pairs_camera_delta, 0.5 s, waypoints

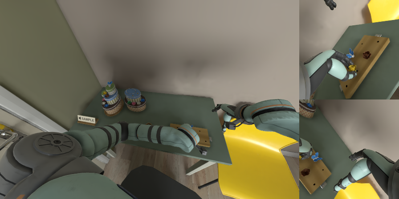R 313 88 450, 6 67 74, 2 -74 67, 81, tips 13 -11 103, 18 88 105, 3 89 106. L 186 191 536, 6 67 74, -41 69 -60, 17, tips 13 -25 104, 20 -55 105, 5 -54 105. Base. Head 27 42. Camera 581, -5 -68 -74

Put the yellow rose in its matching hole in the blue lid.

R: position x=+0 y=+0 z=+0 rotation rx=-0.3 ry=-0.2 rz=-0.6 thumb thumb_x=+0 thumb_y=+0 thumb_z=+0 index index_x=+0 index_y=+1 index_z=+0 middle middle_x=+0 middle_y=+0 middle_z=+0 | L: position x=-45 y=-44 z=+4 rotation rx=+0.0 ry=-0.4 rz=+0.0 grip=-15 thumb thumb_x=+0 thumb_y=-9 thumb_z=-3 index index_x=-1 index_y=+4 index_z=-1 middle middle_x=+0 middle_y=+3 middle_z=-1 | base forward=+0 left=+0 turn_left=+0.0 | head pan=-0.1 tilt=+0.0
